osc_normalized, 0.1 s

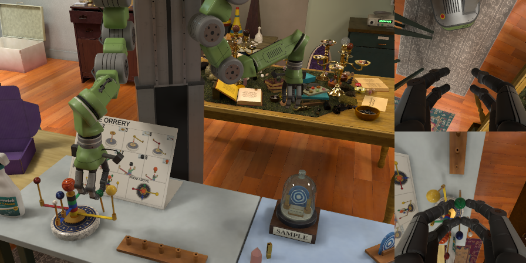R 487 -299 194, -2 -7 -100, 90 -43 1, 18, tips 18 -17 146, 18 17 146, -18 7 143, -18 -6 143. L 22 479 195, 0 0 -100, -98 18 0, 40, tips 18 28 147, 18 -28 147, -18 -28 147, -18 28 146. Base. Camera 1429 -202 847, -87 18 -46, 20 98 0

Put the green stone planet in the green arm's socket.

[-0.117, -0.041, 0.030, 0.000, 0.015, -0.212, 0.95, 0.000, 0.000, 0.000, 0.000, 0.000, 0.000, 0.000, 0.000, 0.000, 0.000, 0.000, 0.000, 0.000, 0.000, 0.000, 0.000, 0.000, 0.000, 0.36, 0.000, 0.000, 0.000, 0.000, 0.000, 0.000, 0.000, 0.000, 0.000, 0.000, 0.000, 0.000, 0.000, 0.000, 0.000]
